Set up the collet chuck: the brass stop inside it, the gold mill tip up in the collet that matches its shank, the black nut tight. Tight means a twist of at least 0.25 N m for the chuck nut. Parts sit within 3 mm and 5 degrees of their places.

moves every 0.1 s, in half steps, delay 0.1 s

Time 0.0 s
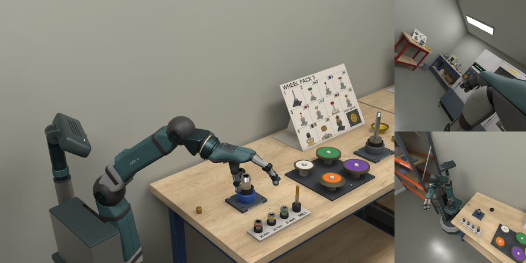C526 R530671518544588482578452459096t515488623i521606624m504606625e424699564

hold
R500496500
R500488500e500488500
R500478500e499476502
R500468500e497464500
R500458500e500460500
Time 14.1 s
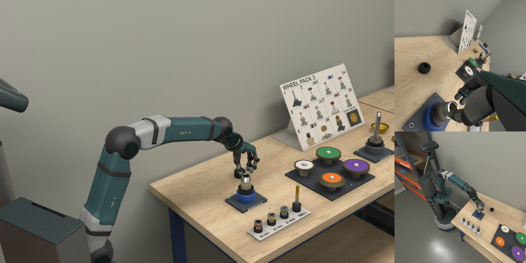C526 R532723625501600499579500561026t515527625i521568625m503568626e441655553

R521482456502510501500i500506500m501506500
R532496435500514500500
R537508421500518500500
R542520414500520500500
R543528413500520500500
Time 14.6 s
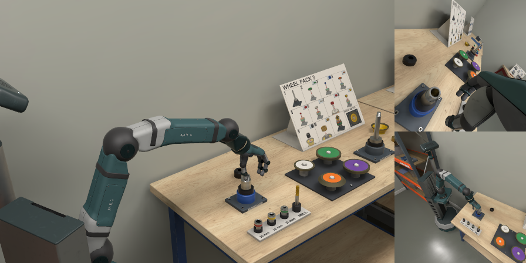C526 R539721611501600500586500551046t515516625i521577625m504577626e441654549

R543534413500518500500
R541536416500518500500
R536540425500516500500
R529540435500514500500
R521538454500510500500
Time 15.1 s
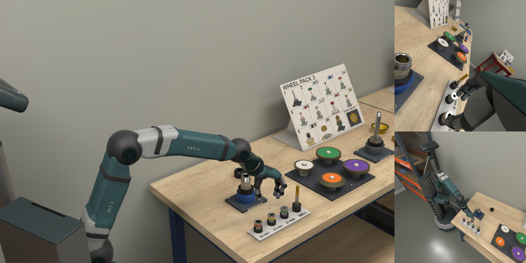C526 R549731590500600500593500537046t515516625i521577625m504577626e444654545

R514534471
R509522484500502500500
hold
R500500497500500500500
hold
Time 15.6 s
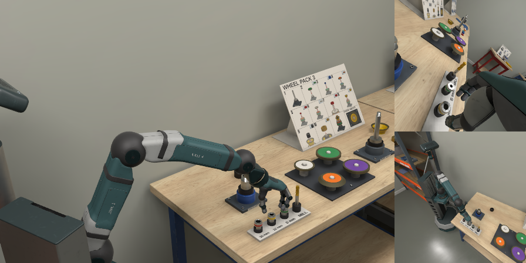C526 R552737585500600500594500533046t515516625i521577625m504577626e447656544

Rt500506500i500495500m500495500
R498510506500498500500t500505500i500498500m500498500
R495522514t500505500i500496500m500496500
R494532515500498500500t500505499i500497499m500498499
R495534511500498500500t500501500i500499500m500499500
R498530506t500505499i500497500m500498500
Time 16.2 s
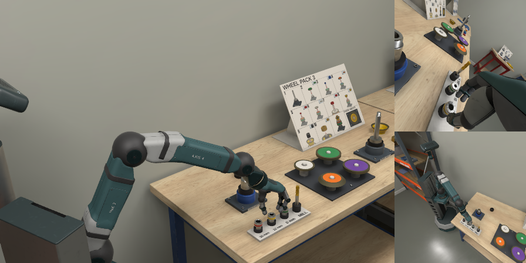C526 R551741587500600500594500534035t515522624i521572625m504573625e448656545

R499522502t500499500i500500501m500499500
R500512500
Ri500501500
hold
hold
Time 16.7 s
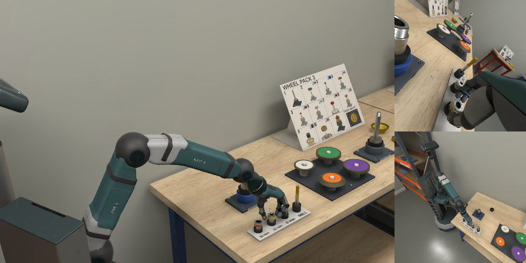C526 R551746588500600500594500535034t515522624i521571625m504571625e449657546

Rt500504500i500495500m500495500
hold
Rt500504500i500495500m500495500
Rt500504500i500494500m500495500
Rt500504500i500494500m500495500
Rt500504500i500499500m500495500
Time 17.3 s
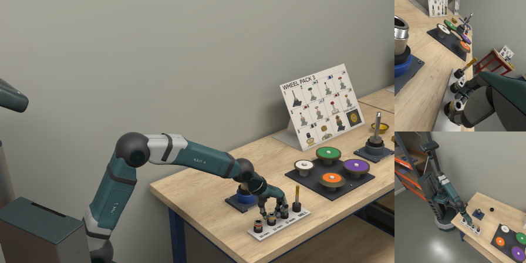C526 R551746588500600500594500535023t515527624i521565626m504565625e449657546

Rt500502499i500497499m500500499
Rt500507498i500494498m500499499
Rt501509498i500493498m500498499
hold
R500492500t501509498i499493498m500497499
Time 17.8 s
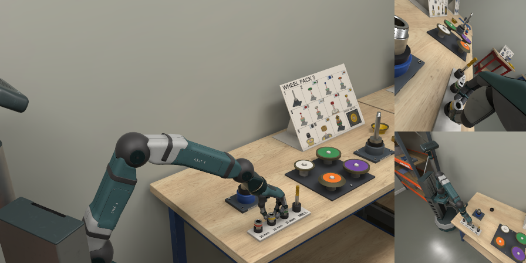C526 R551746588500600500594500535020t515528624i522563625m504563625e449657546

R500478500t501509498
R498462503t501510498
R495452506500498500500m500497499
R490446520500494500500t501511497i500492498
R481440543500490500500t501512497i500491498m500496499
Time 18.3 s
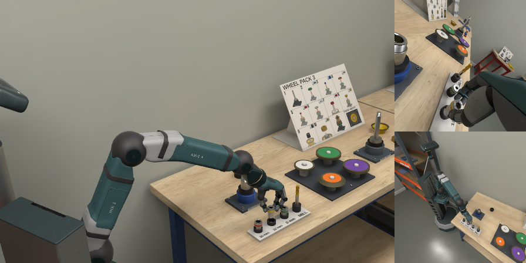C526 R550737589500600500593500536020t515528624i521563625m504563625e447656545

R470436562500486500500t501513496
R464438575500484500500i499491497
R461444582500482500500m500496498
R459450588500482500500t501512497
R457458590502482501500
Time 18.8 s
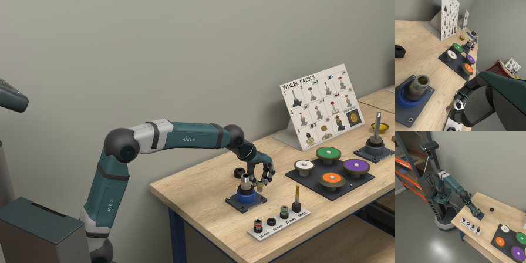C526 R542722606500600500588500548019t515529624i521563626m504563625e442654547

R458470586502484501500
R465486573500486500500
R474502553500490500500
R484510533500494500500
hold
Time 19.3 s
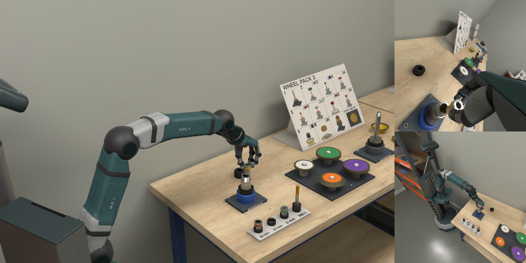C526 R533717624500600500581500559019t515529624i521563625m504563625e441655552

R497502505
hold
hold
R499502502
R498504503503502500500
R498508503
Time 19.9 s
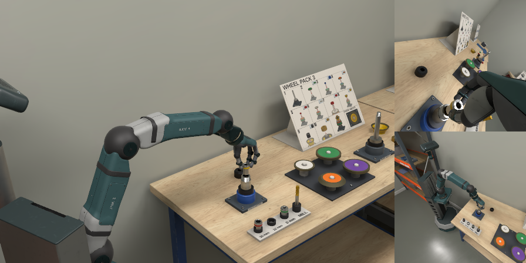C526 R533718625500600500581500559019t515528624i521563625m504563625e441655553

R499510502
R500512500
R500512500
R500510500
R500510500
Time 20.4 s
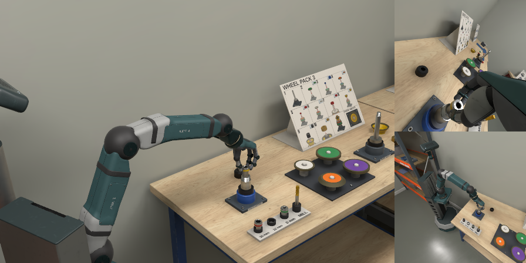C526 R532721626500600501581499559019t515528624i521563625m504563625e441655553

R500510500
R500510500
R500510500
R500512500
R500510500
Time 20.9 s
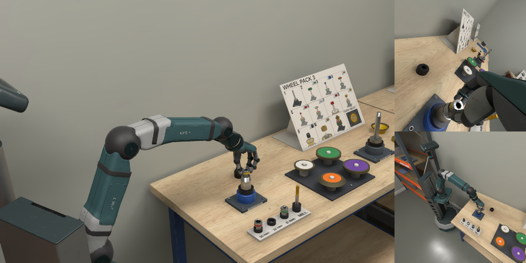C526 R532724626500600501581499559019t515528624i521563625m504563625e441655553

R500510500
R499508502
hold
hold
Rt500510497i500494498m501497499
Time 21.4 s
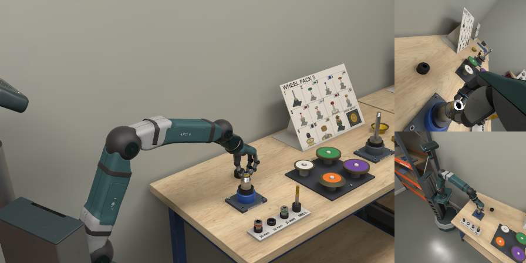C526 R533726626500600501581499559019t515528624i521562625m504563625e442655554

R500500500t500503500i500498500m500499500
R500498500t500499500i500501500m500501500
R500496500t501497500i500503500m500503500
R500484500t501495500i500505500m500505500
R501470498t501494500i500508500m500507500
